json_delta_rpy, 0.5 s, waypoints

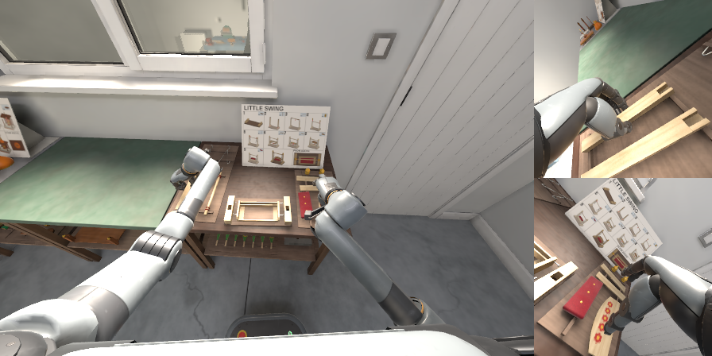R 505 -213 893, 26 -17 -95, 96 3 26, 94, tips 17 -8 123, 29 102 125, 6 102 125, -13 40 66. L 658 335 789, 0 -1 -100, -14 -99 1, 17, tips 17 -30 123, 25 -64 125, 6 -63 124, -13 -40 64. Base. Camera 129 -3 1416, 67 -3 -74, -4 -100 0

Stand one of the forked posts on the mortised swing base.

{"right": {"position": {"x": -0.1, "y": 0.0, "z": 0.1}, "grip": 0.97, "thumb": {"thumb_x": 0.1, "thumb_y": -0.2, "thumb_z": 0.5}, "index": {"index_x": -0.5, "index_y": -0.8, "index_z": 0.1}, "middle": {"middle_x": 0.0, "middle_y": 0.2, "middle_z": 0.0}, "ring": {"ring_x": -0.2, "ring_y": 0.3, "ring_z": 0.4}}, "left": {"position": {"x": -8.4, "y": -20.4, "z": 43.2}, "rotation": {"roll": -4.7, "pitch": -4.2, "yaw": -4.3}, "grip": 0.03, "thumb": {"thumb_x": 1.4, "thumb_y": -13.2, "thumb_z": -3.5}, "index": {"index_x": -1.0, "index_y": 8.1, "index_z": -2.1}, "middle": {"middle_x": 0.0, "middle_y": 6.5, "middle_z": -2.5}, "ring": {"ring_x": -0.1, "ring_y": -0.7, "ring_z": -5.5}}}
